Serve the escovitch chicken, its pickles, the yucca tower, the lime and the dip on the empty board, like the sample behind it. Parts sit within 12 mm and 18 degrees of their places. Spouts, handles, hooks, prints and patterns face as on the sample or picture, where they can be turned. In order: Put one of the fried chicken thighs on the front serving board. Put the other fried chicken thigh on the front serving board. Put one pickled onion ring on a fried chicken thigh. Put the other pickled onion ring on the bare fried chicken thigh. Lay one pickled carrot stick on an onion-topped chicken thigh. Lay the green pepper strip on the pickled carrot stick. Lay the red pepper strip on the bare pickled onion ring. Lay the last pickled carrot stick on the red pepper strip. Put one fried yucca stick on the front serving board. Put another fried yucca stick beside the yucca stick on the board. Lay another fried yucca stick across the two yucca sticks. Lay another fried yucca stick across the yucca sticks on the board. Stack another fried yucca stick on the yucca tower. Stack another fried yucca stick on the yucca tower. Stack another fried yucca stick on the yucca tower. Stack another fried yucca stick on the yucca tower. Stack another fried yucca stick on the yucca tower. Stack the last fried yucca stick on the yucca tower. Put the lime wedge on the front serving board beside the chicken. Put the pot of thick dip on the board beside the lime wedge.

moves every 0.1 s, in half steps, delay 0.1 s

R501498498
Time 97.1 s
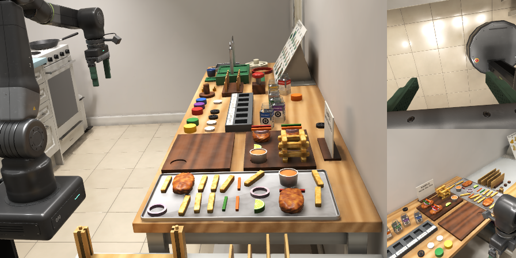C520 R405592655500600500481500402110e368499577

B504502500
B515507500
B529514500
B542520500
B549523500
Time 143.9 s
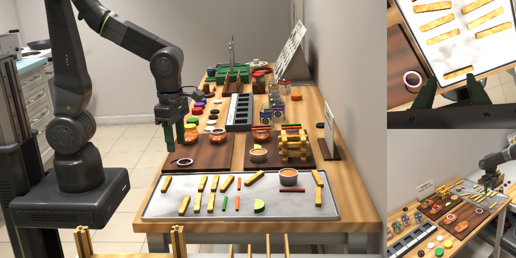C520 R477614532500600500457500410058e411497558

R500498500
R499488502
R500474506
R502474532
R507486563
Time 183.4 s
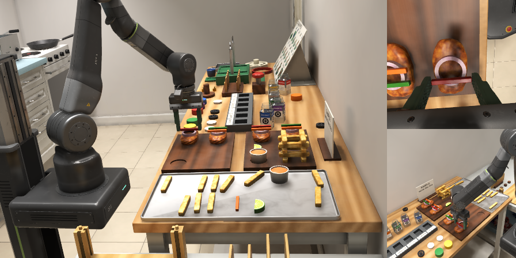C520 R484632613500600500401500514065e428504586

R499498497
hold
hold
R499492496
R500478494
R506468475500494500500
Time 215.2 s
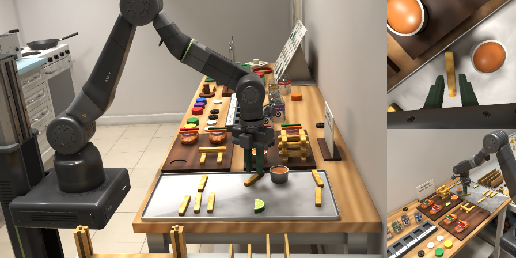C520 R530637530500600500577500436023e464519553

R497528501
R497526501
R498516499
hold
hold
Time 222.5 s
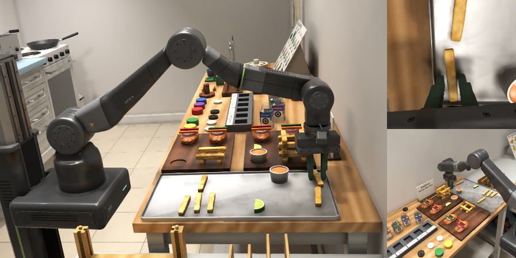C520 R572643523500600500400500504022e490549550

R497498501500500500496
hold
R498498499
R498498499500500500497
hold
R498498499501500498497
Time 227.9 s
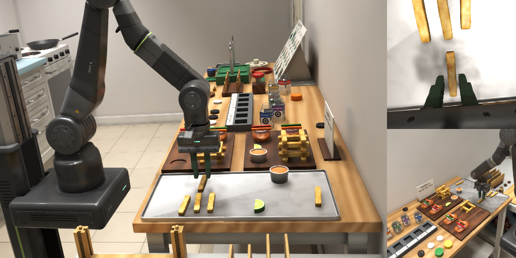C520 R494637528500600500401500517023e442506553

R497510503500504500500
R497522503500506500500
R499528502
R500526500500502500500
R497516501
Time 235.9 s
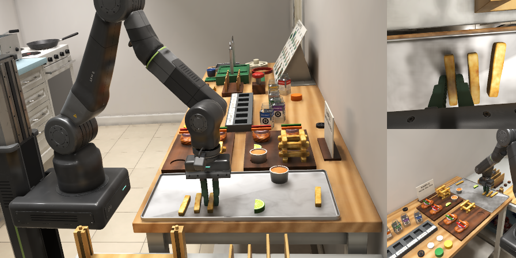C520 R499643501500600500401500512014e452513538

R499452516500494500496
R501436542500482500509
R502434570500468500500
R504446592500452500500
R504462602500438500500
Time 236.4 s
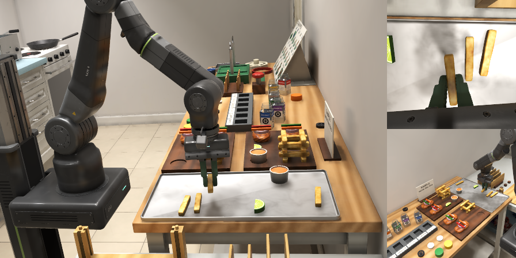C520 R499629511500600500400500495013e441506548

R505472607500428500500
R503480608502422501500
R505484609502420501500
R505490609502420501500
R505494609500420500500
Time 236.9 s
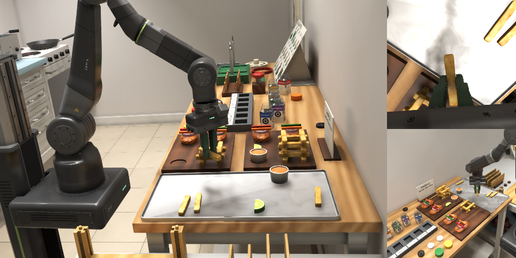C520 R501623540500600499426500432014e434503560

R505500609500426500500
R505506607502434501500
R504512596502444501500
R502520577502458501500
R500524551503476499500
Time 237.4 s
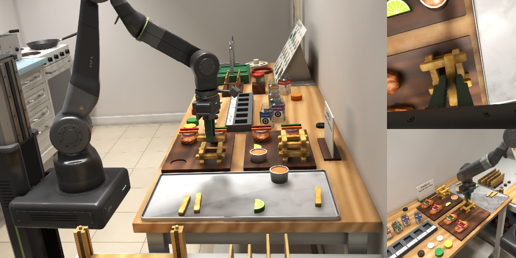C520 R502625567500600499479499402014e435503570

R501524523503490499500
R499516504
R499508497
hold
hold
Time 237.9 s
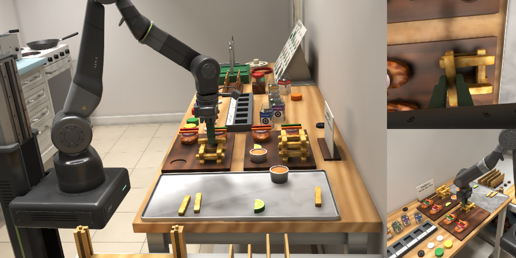C520 R502629572500600500487500401014e438504571

R498500499500500500510
R498500499500500500509
hold
hold
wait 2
R500488500
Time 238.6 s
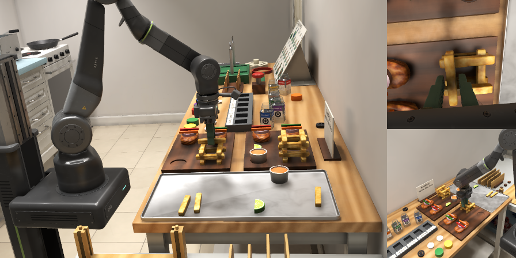C520 R502629572500600500487500401023e438504571

R500472500
R508460488500494500500
R523456468500484500500
R543462447500474500500
R555474434500466500500
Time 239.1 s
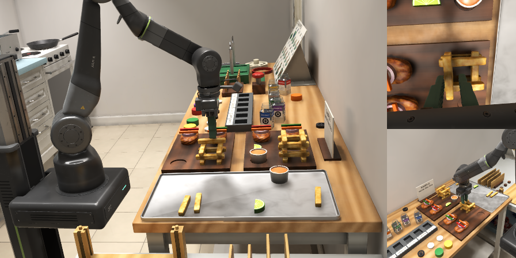C520 R506621568500600500495500400023e436503568

R561488427498464499500
R562494426498464499500
R560496427500462500500
R560500427500462500500
R560504427498464499500
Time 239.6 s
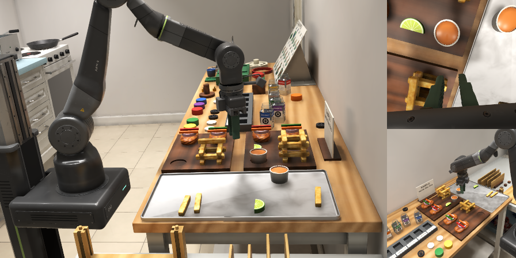C520 R523618549500600501528501404023e449509561

R561504427498464499500
R561506427500462500500
R560508427500462500500
R560510427499464497500
R560512427499464497500
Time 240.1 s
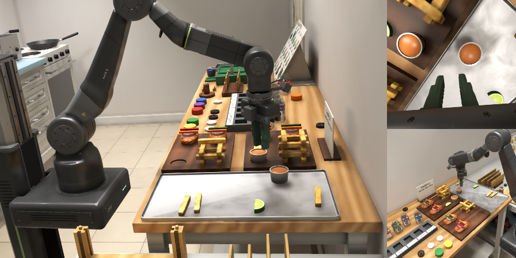C520 R539620529499600500559501419023e463519552

R559516429500464500500
R561520429500462500500
R558524431499462497500
R556526430499464497500
R555532434500464500500
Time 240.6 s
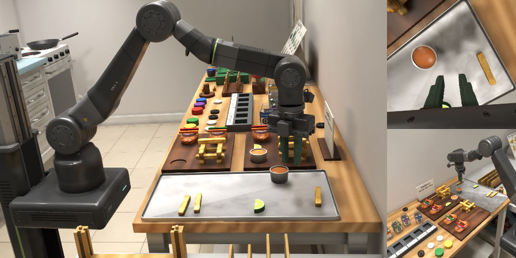C520 R556626509500600500583500444023e478534542

R551544439500464500500
R538546455499466497500
R521538475499468497500
R507522492499478497500
R501510498500490500500
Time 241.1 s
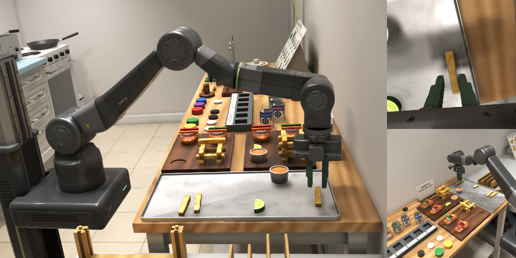C520 R566637497500600500596500473023e487548536

hold
hold
hold
R497508501
R497518503
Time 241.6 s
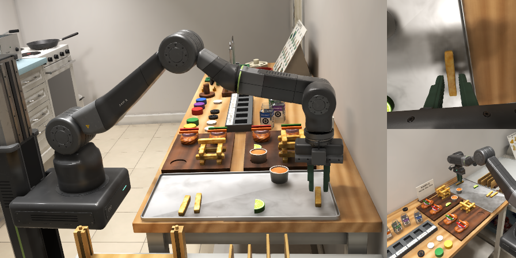C520 R566638497500600500597500475023e487549536

R497526503
R497526501
R497516501
hold
hold
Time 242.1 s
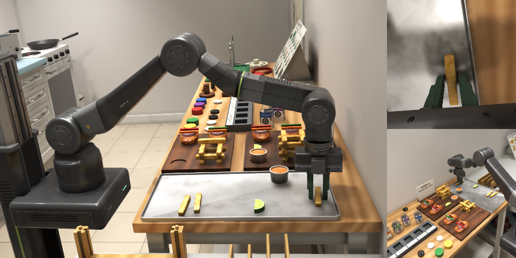C520 R566643497500600500597500475023e488551536

hold
R500498500500500500497
R500498500500500500496
hold
hold
R497500501500500500497
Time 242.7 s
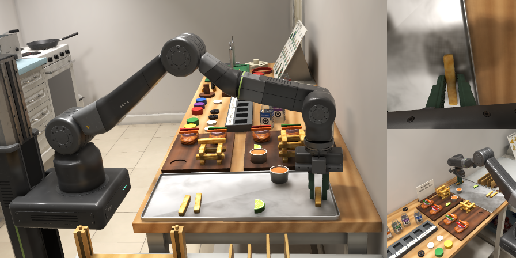C520 R566643497500600500597500475019e489551535

hold
R497498501500500500497
hold
R497494501
R497480503
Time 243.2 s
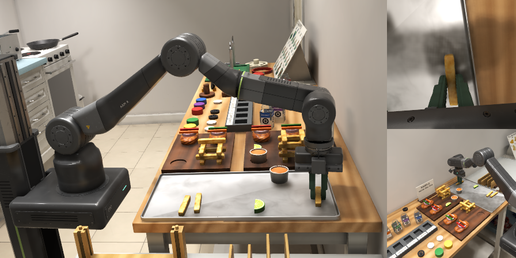C520 R566643497500600500597501475014e489551536

R491462508
R470444528498508499500
R446438550498520499500
R428442565500532500500
R422458571500542500500
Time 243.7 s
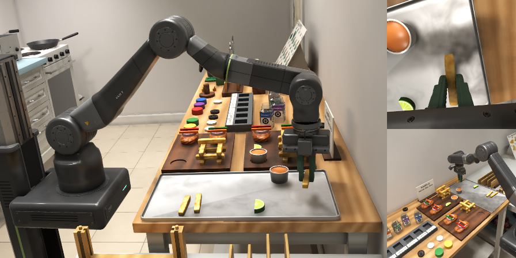C520 R556630507500600500592500462014e478535542

R419470575500552500500
R418476578500560500500
R416480578502562501500
R416484578502562501500
R416488576500564500500
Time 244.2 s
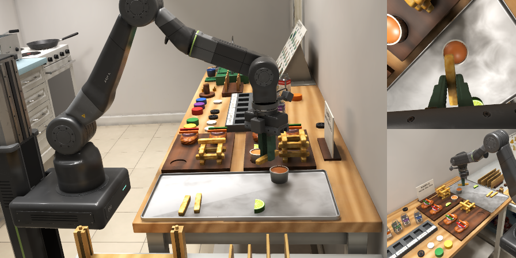C520 R534624527500600500560500420014e460516553

R416492578500564500500
R416494578502562501500
R416498578502562501500
R416502576500556500500
R420506573500548500500
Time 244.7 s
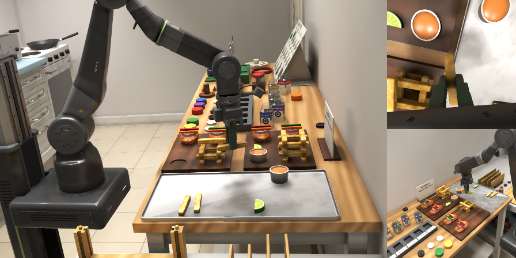C520 R512624548501600499507499400014e442506562

R431512564502538501500
R446518550502526501500
R468522527502514501500
R486522510
R497514501
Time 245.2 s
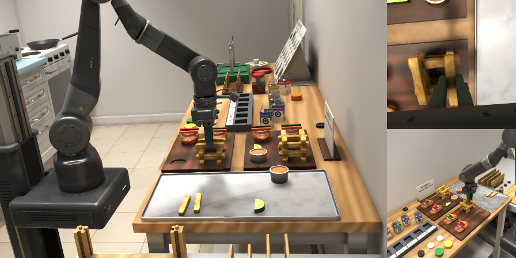C520 R500628559500600500486500401014e436503566

hold
hold
hold
R498500499500500500508
hold
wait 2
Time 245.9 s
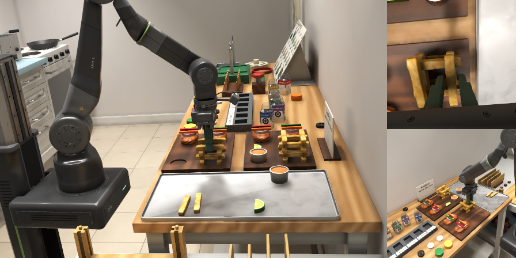C520 R501629559500600500486500401022e437504566

R498488499
R498468499
R495452484500494500500
R485444457500482500500
R475454429500468500500
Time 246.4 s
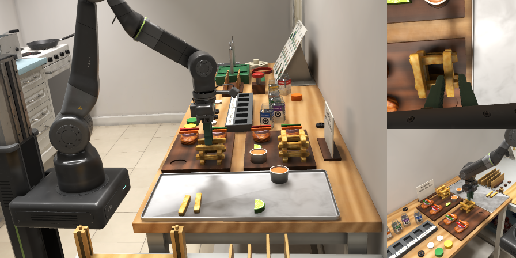C520 R499620555500600500492500400022e430501564

R469474408500454500500
R466494398499442502500
R465506396497430501500
R465514396498424499500
R466520397498422499500
